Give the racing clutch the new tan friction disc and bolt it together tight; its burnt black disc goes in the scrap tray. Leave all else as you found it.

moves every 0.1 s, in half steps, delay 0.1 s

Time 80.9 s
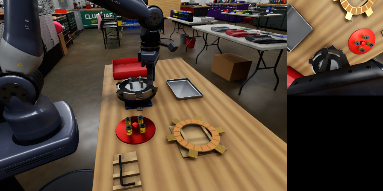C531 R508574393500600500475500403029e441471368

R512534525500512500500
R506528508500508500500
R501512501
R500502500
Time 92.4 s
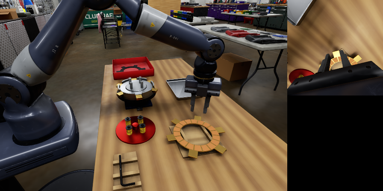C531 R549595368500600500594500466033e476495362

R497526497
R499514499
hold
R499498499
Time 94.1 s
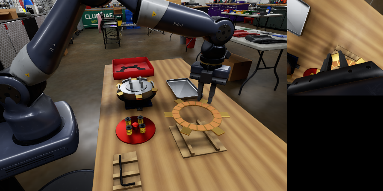C531 R553580367500600500581500441024e474493361

R469460543500548500500
R459480550500548500500
R455494548500548500500
R452498548501548501500
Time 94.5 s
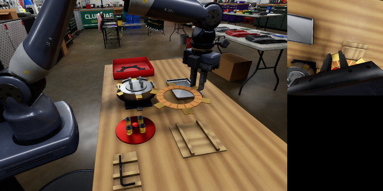C531 R546573377500600500555500416024e468487364

R448498547501548501500
R445498544501550501500
R441498543500550500500
R437498544500550500500
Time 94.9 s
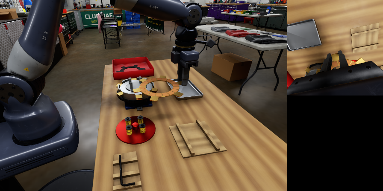C531 R535573387500600500520500402024e460481368

R434498544501550501500
R430498543501550501500
R431500539500546503500
R441506534501538501500
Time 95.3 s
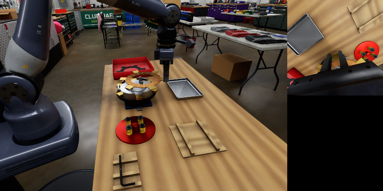C531 R520573397501600500482500402024e451476371

R456512524501526501500
R476510513501514501500
R489504506
R496500501501502501500
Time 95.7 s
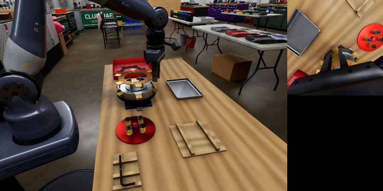C531 R512576401500600500465500406024e445473372

hold
hold
hold
hold
R499524499
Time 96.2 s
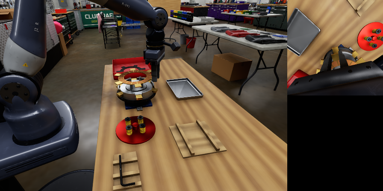C531 R512576401500600500465500406024e445473372

R500546500500502500500
R500542500
R499530499
R499520499
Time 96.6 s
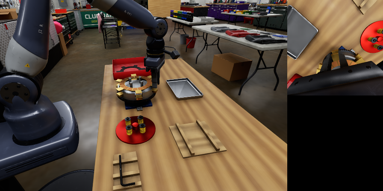C531 R512584402500600500464500407024e449475374

R499516499
R499510499
hold
hold
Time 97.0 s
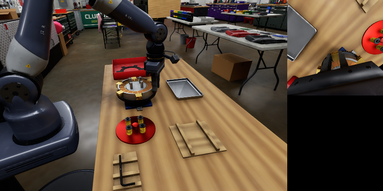C531 R512587401500600500464500407024e451476375

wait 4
R499500499500500500510
R499500499500500500509
hold
hold
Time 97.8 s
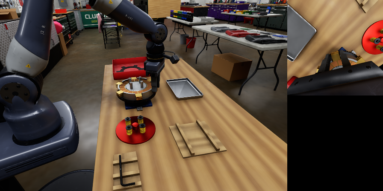C531 R512587401500600500464500407033e451477375

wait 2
R499470499500496500500
R496442493500490500500
R486426472500484500500
R474428449500480500500
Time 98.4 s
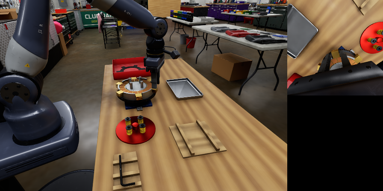C531 R512581401500600500468500405033e448474373

R463450427500478500500
R454478413500476500500
R453494408500476500500
R454500407497478500500
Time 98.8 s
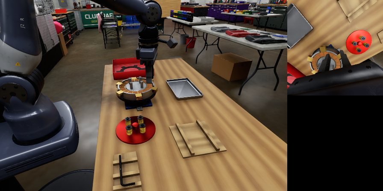C531 R504570386500600501484501401033e435468364

R453512406497478500500
R455526414500478500496
R463550430499476501500
R473572448497478500500
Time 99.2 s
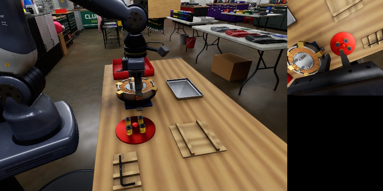C531 R494573366500600501501501400030e426465358

R486574469497482500500
R494556489500488500500
R499534499500494500500
R500516500500496500500
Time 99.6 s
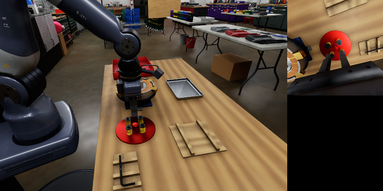C531 R490588359500600500515500401029e433467357

hold
hold
R500500500
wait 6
R501500499
hold
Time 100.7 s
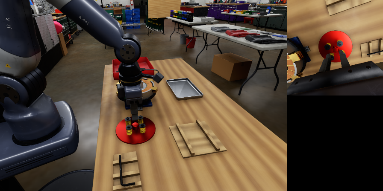C531 R490590359500600500517500401029e435467357

hold
hold
R499516499
R500534500
R500542500
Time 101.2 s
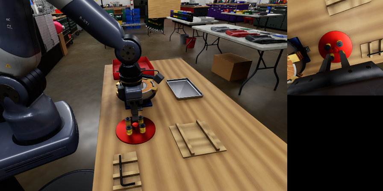C531 R490591359500600500517500401029e436468357

R500540500
R499538499
R497534500
R499520501
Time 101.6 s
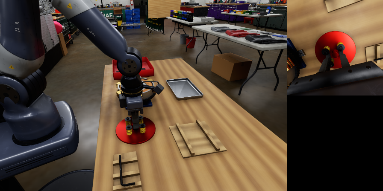C531 R490600359500600500517500401029e444471357

R500506500
hold
R499498499500500500471
hold
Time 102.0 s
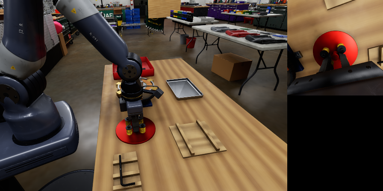C531 R490603359500600500517500401029e447472357

R500500500
hold
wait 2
R500482500
R500462500
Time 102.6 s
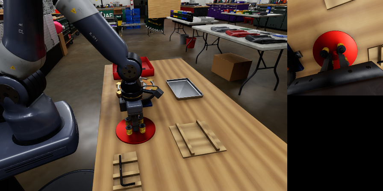C531 R490603359500600500517500401023e447472357

R500438500
R500418500
R499412504
R499418513
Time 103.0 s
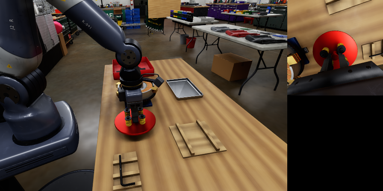C531 R490591359500600500517500401023e436468357

R499426533
R499434552
R499454575
R499474592
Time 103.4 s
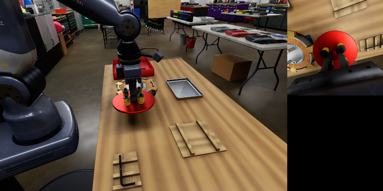C531 R490574366500600500517500401023e424465358

R501488602
R501498602
R501500605
R499500603
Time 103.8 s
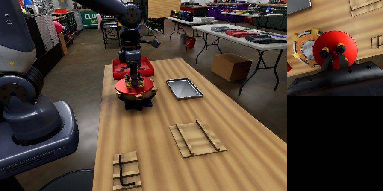C531 R490571387500600499517499401023e425465363

R499502592
R499506575
R500514545
R500520517
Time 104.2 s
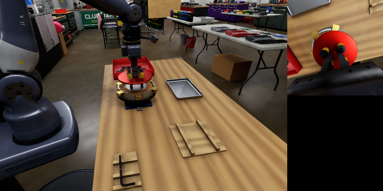C531 R490572407500600499517499401023e430467370

R500516503
R500506500
hold
hold
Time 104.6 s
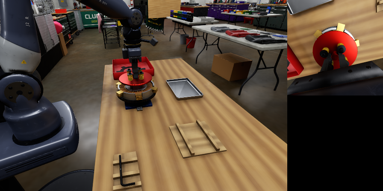C531 R490575409500600500517500401023e432468372

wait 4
R500500497
R499504496
R497506497
R499506499
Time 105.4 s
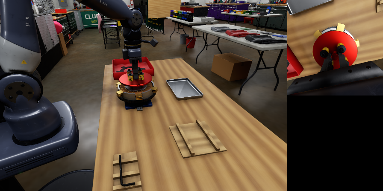C531 R490576409500600500517500401023e432468372

hold
hold
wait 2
R499498499
hold
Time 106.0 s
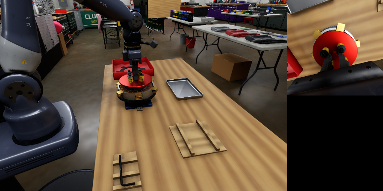C531 R490577409500600500517500401023e433468372

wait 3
R499500499
hold
R501500499
hold
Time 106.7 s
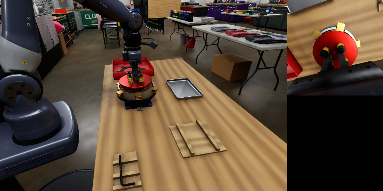C531 R490578409500600500517500401023e433469373

hold
hold
hold
R499498499
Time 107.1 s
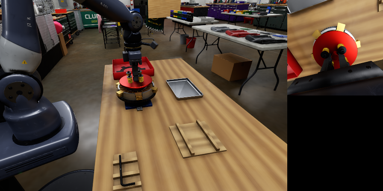C531 R490578409500600500517500401023e433469373

hold
hold
R499496499
hold
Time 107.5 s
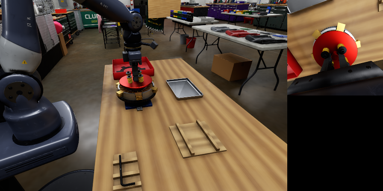C531 R490578409500600500517500401023e433469373

hold
hold
R497498497
hold
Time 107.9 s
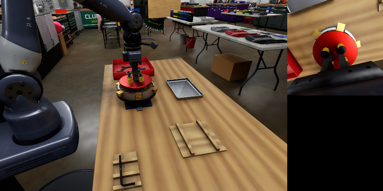C531 R490578409500600500517500401023e433469373

R497496497
hold
R497494497
R497490497
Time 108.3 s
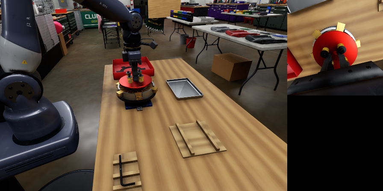C531 R490578409500600500517500401023e433468372

R499488499
hold
hold
R501498499
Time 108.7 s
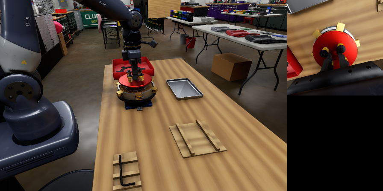C531 R490577409500600500517500401023e432468372

R501500499
hold
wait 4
R500498500
R500500500
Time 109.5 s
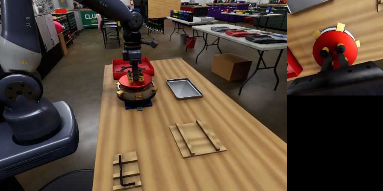C531 R490577409500600500517500401023e433468372

R500502500
hold
R499498499
hold
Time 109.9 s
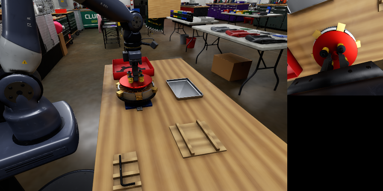C531 R490578409500600500517500401023e433469373

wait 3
R500506497
R500514497
R499514499
R499510499
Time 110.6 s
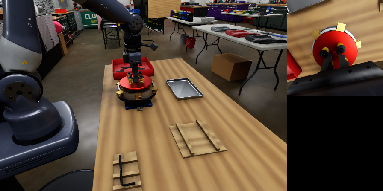C531 R490580409500600500517500401023e434469373

R499506499
R499504499
hold
hold
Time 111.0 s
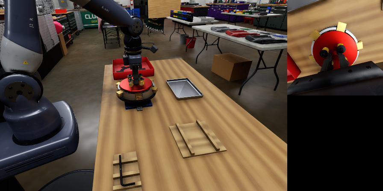C531 R490582409500600500517500401023e435470374

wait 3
R499496499500500500508
hold
R499498499
R499500499
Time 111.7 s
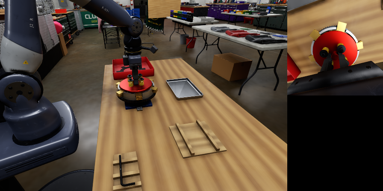C531 R490582409500600500517500401024e435470374

R500506497500500500508
R500514497500500500510
hold
R500502500
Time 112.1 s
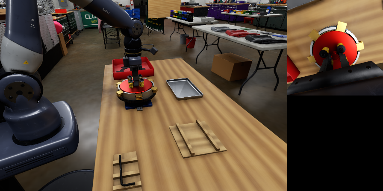C531 R490584409500600500517500401033e436470375

hold
R499500499
hold
hold
R499478499
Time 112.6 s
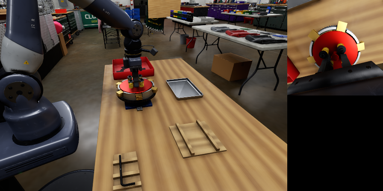C531 R490585409500600500517500401034e437470375

R500458500500500500467
R500454500
R500460500
R500472500
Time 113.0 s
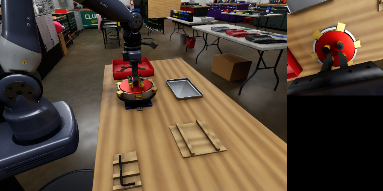C531 R490577409500600500517500401019e433469373

R500486500
hold
hold
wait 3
R500514497
